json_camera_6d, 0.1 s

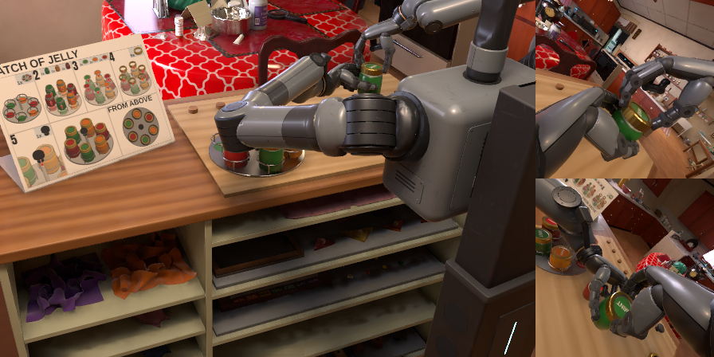R 278 -300 1676, -3 84 55, -84 -32 44, 50, tips 18 13 124, 27 80 125, 6 80 125, -14 43 56. L 276 -260 1699, 97 23 10, -4 54 -84, 53, tips 18 -14 123, 27 -84 125, 6 -84 125, -13 -42 57. Base. Camera 870, 4 -84 -54
{"right": {"position": [0.278, -0.300, 1.676], "rotation": [-0.544, 0.445, -0.711, -0.839, -0.321, 0.440], "gripper": 0.050, "thumb": [0.018, 0.013, 0.124], "index": [0.027, 0.080, 0.125], "middle": [0.006, 0.080, 0.125], "ring": [-0.014, 0.043, 0.056]}, "left": {"position": [0.276, -0.260, 1.699], "rotation": [0.244, -0.810, -0.533, -0.040, 0.540, -0.840], "gripper": 0.053, "thumb": [0.018, -0.014, 0.123], "index": [0.027, -0.084, 0.125], "middle": [0.006, -0.084, 0.125], "ring": [-0.013, -0.042, 0.057]}, "base": [0.000, 0.000, 0.000]}

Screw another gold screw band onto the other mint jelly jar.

{"right": {"position": [0.278, -0.301, 1.676], "rotation": [-0.803, 0.301, -0.515, -0.595, -0.460, 0.659], "gripper": 0.036, "thumb": [0.019, 0.043, 0.117], "index": [0.026, 0.066, 0.123], "middle": [0.006, 0.064, 0.121], "ring": [-0.013, 0.043, 0.056]}, "left": {"position": [0.275, -0.260, 1.700], "rotation": [0.245, -0.810, -0.532, -0.037, 0.541, -0.840], "gripper": 0.038, "thumb": [0.019, -0.041, 0.118], "index": [0.026, -0.067, 0.123], "middle": [0.006, -0.067, 0.121], "ring": [-0.013, -0.041, 0.058]}, "base": [0.000, 0.000, 0.000]}
